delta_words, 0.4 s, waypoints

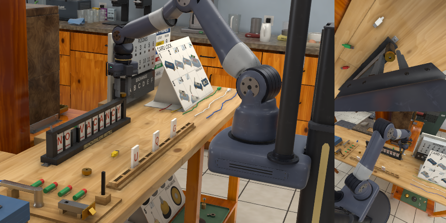R -150 471 1856, 0 100 -1, 77 0 64, 35. Base. Camera 1389, 1 28 96, 100 -5 0

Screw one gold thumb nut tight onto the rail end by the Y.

R up 1 tipaway 0 close 35 B500500500
